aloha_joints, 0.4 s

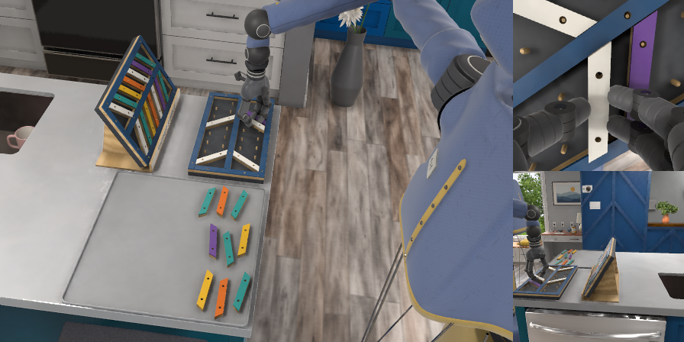R joints 105 79 -122 104 -73 -2 -120, 593 -657 975, 0 -1 -100, -60 -80 1, 14, tips 0 -19 176, 15 17 178, -15 19 178. Torso joints 845. Base. Camera 483 885 2149, 4 -74 -67, -99 -11 6
[1.832, 1.383, -2.128, 1.811, -1.273, -0.036, -2.088, 0.09, 0.000, -0.019, 0.176, 0.015, 0.017, 0.178, -0.015, 0.019, 0.178, 0.845, 0.000, 0.000, 0.000]

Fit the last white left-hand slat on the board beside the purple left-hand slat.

[1.871, 1.374, -2.192, 1.808, -1.246, -0.031, -2.086, 0.00, 0.000, -0.006, 0.171, 0.015, 0.006, 0.174, -0.015, 0.009, 0.175, 0.842, 0.000, 0.000, 0.000]
